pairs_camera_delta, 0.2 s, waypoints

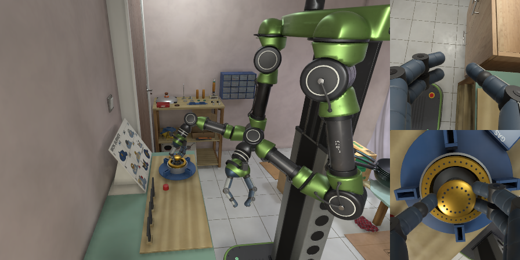R -104 153 1331, -17 84 52, 64 -31 71, 41, tips 0 -29 145, 12 28 146, -12 29 146. L 162 251 801, 6 95 -31, -100 3 -9, 26, tips 0 22 145, 12 -21 146, -12 -21 146. Base. Camera 784, 0 -91 -40

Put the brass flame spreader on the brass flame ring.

R: position x=+0 y=+1 z=+0 grip=-15 thumb thumb_x=+0 thumb_y=+11 thumb_z=-3 index index_x=+0 index_y=-9 index_z=-2 middle middle_x=+0 middle_y=-9 middle_z=-2 | L: position x=+0 y=+0 z=+0 grip=+1 thumb thumb_x=+0 thumb_y=+0 thumb_z=+0 index index_x=+0 index_y=+0 index_z=+0 middle middle_x=+0 middle_y=+0 middle_z=+0 | base forward=+0 left=+0 turn_left=+0.0
